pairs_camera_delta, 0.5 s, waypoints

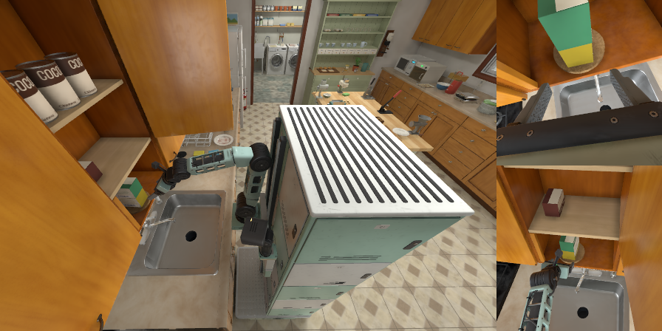R -454 117 878, -75 46 47, 4 -68 73, 90. Camera 809, 0 -73 -69

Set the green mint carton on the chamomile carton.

position x=+9 y=+1 z=+1 rotation rx=+0.1 ry=+1.1 rz=-1.3
